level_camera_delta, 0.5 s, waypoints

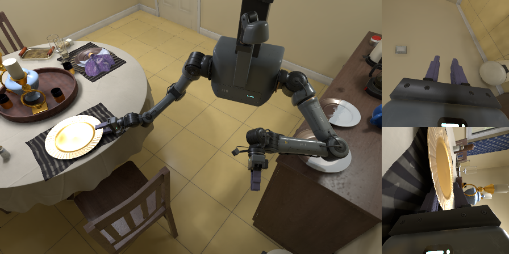R -541 1100 940, -96 22 -15, -22 -98 -4, 38. L 243 905 468, -11 39 -91, 5 92 39, 30. Base. Camera 1897, -1 75 66, 100 1 0

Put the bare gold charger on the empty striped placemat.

R501500501500500496505 L500500500500500500500 B500500500
